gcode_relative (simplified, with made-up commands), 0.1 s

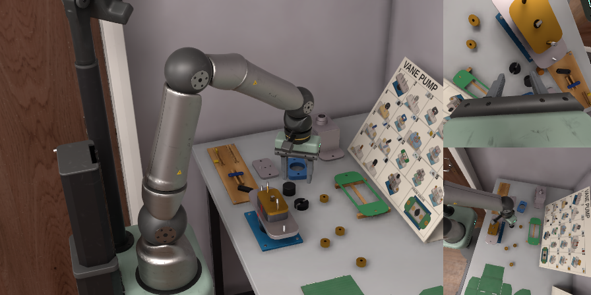R 423 117 973, 0 0 -100, -83 55 0, 54. Base. Camera -107 -1229 1993, 20 82 -54, 96 -27 -5

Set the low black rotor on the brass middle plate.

G91 G1 X4.1 Y2.3 Z-14.0 A0.0 B0.2 C-1.8 S53.6
